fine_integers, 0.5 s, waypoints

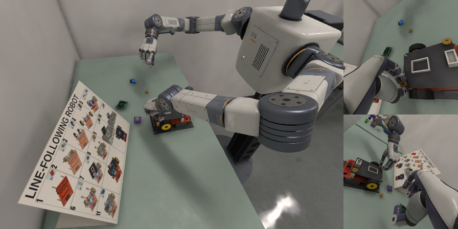R 538 -200 188, 12 31 -94, 35 87 34, 27, tips 17 18 106, 16 76 107, 6 44 74, -10 40 66, -22 39 59. L 555 47 87, 0 1 -100, -41 91 0, 11, tips 15 -31 124, 23 -58 125, 7 -57 125, -10 -43 56, -22 -42 51. Base. Camera 646 549 657, -20 -65 -73, -97 25 4
53788,-20013,18767,5718,29811,5188,2717,1654,1766,10630,1619,7596,10723,624,4371,7417,-1002,4039,6575,-2161,3934,5919,55534,4704,8730,-6647,30669,85,1126,1528,-3115,12407,2329,-5752,12461,659,-5731,12506,-996,-4290,5590,-2181,-4154,5116,0,0,0

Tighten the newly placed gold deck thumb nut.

53782,-20028,18766,5715,29810,5189,2714,1660,1759,10619,1617,7592,10727,626,4371,7426,-1011,4032,6536,-2110,3940,5930,55485,4723,8672,5742,30870,28,0,1543,-4312,12059,2230,-5311,12301,633,-5136,12224,-1007,-4319,5567,-2121,-4077,5133,-1,7,2
